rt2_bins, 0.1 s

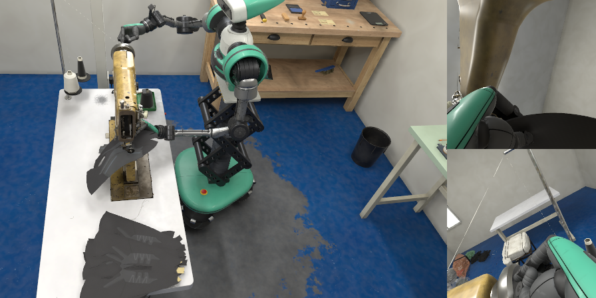R 537 -56 416, 34 86 -38, 93 -37 1, 0, tips 21 44 80, 16 53 126, 6 44 75, -10 40 66, -22 39 59. L 541 323 200, 78 61 -9, -32 28 -90, 0, tips 16 -38 126, 23 -51 126, 4 -53 127, -12 -48 122, -28 -49 109. Base. Camera 574 1515 1367, -27 -66 -71, -96 21 16

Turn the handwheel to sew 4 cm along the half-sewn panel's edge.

0 120 128 112 128 128 128 255 128 128 128 128 128 128 128 128 128 128 128 128 128 128 128 129 128 129 128 128 128 255 128 128 128 128 128 128 128 128 128 128 128 128 128 128 128 128 128 128
